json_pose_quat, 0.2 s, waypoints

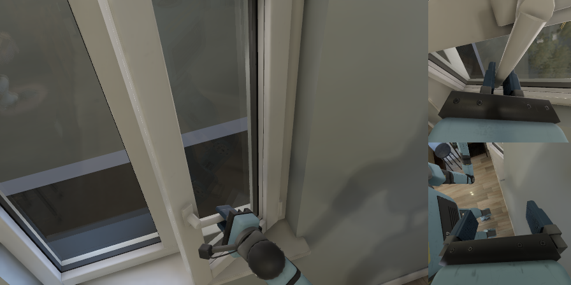R 413 -66 1503, 15 75 -64, 99 -15 6, 94. L 472 690 1269, 94 26 -24, 33 -38 87, 18. Camera -4 786 1992, 70 -14 -70, -28 -95 -9
{"right": {"position": [0.413, -0.066, 1.503], "rotation": [0.255, -0.681, -0.598, -0.336], "gripper": 0.094}, "left": {"position": [0.472, 0.690, 1.269], "rotation": [0.250, 0.610, 0.498, 0.564], "gripper": 0.018}}

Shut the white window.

{"right": {"position": [0.412, -0.069, 1.503], "rotation": [0.255, -0.681, -0.598, -0.337]}, "left": {"position": [0.475, 0.681, 1.289], "rotation": [0.331, 0.553, 0.532, 0.549], "gripper": 0.000}}
